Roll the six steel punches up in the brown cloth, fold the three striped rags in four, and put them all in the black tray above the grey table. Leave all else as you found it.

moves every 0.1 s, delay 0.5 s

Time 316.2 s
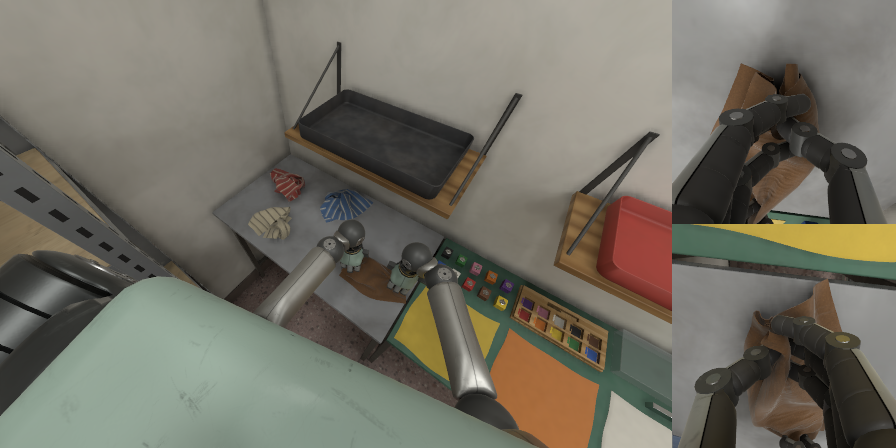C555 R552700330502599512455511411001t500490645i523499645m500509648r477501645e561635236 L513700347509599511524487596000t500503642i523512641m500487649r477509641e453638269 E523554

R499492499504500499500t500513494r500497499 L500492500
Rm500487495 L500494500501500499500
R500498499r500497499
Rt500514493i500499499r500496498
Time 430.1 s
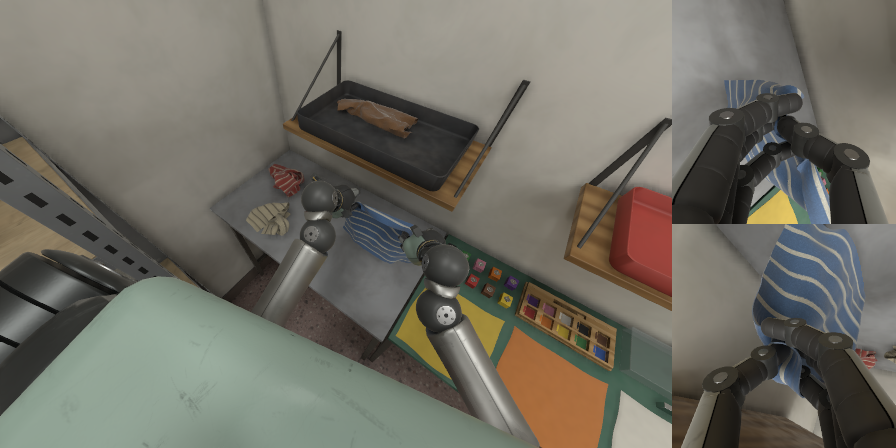C555 R551642338507569572415542468000t500496644i523491642m500512650r477496644e575636222 L507642370531573561573441534000t500503641i523505642m500490650r477510642e453638264 E523554

hold
hold
hold
hold
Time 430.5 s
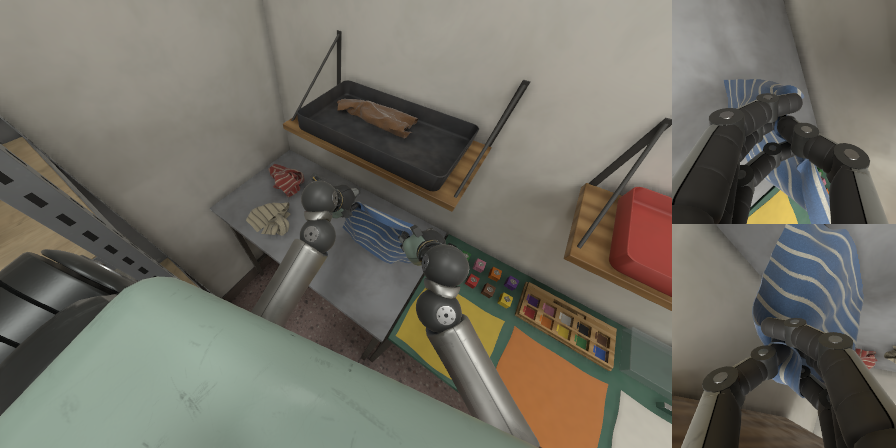C555 R551642338507569572415542468000t500496644i523491642m500512650r477496644e575636222 L507642370531573561573441534000t500503641i523505642m500490650r477510642e452638264 E523554

hold
hold
hold
hold
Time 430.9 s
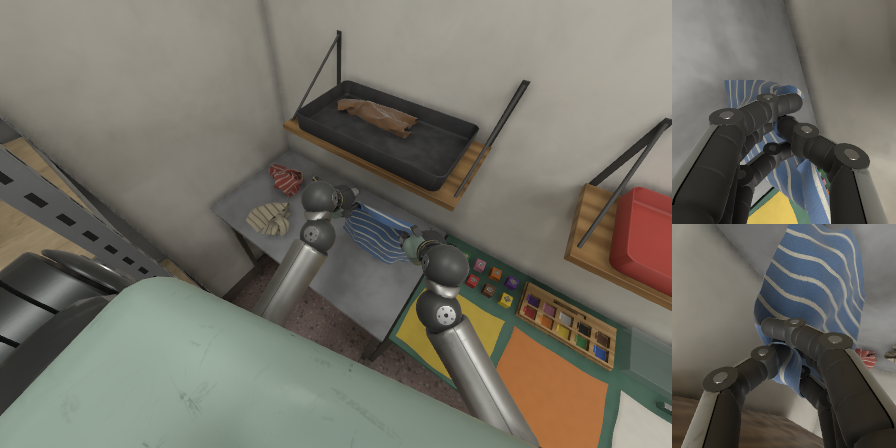C555 R551642338507569572415542468000t500496644i523491642m500512650r477496644e575636222 L507642370531573561573441534000t500503641i523505642m500490650r477510642e453638264 E523554

hold
hold
hold
hold
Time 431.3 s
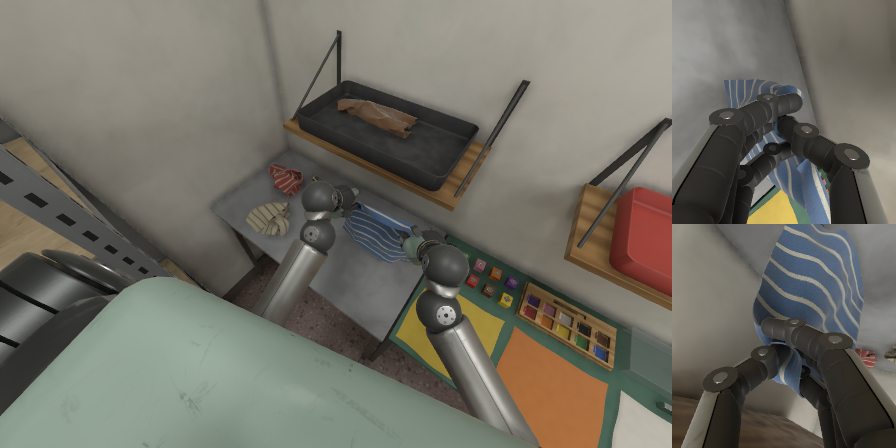C555 R551642338507569572415542468000t500496644i523491642m500512650r477496644e575636222 L507642370531573561573441534000t500503641i523505642m500490650r477510642e453638264 E523554

R494500491499498501500 L493501491498500501500
R488501483497496501500 L487502483497500501500
R485503480497495501500 L484504480497500501500
R486506480496496501500 L485506480496500501500
R487510482496497502500 L487511482496500502500
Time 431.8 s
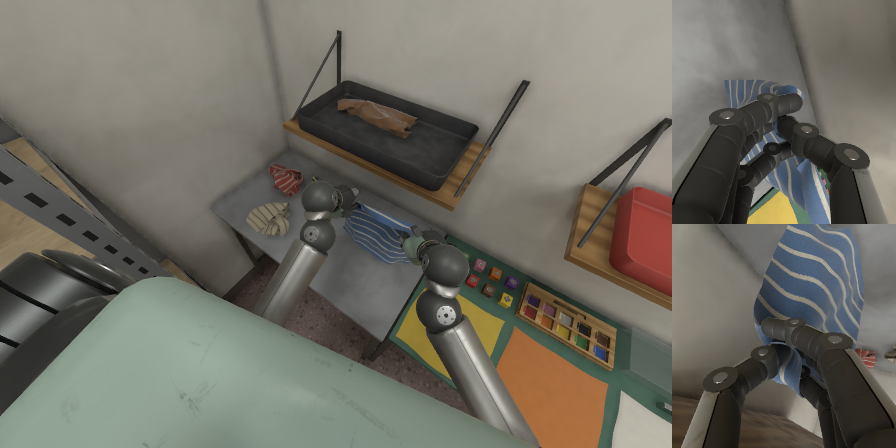C555 R551642338507569572415542468000t500496644i523491642m500512650r477496644e575636222 L507642370531573561573441534000t500503641i523505642m500490650r477510642e453638264 E523554

R489513485496499502500 L489514485496500502500
R488516485495500502500 L489516486496500502500
R490517486495499501500 L490517486496500503500
R490517485495499501500 L490517486496500503500
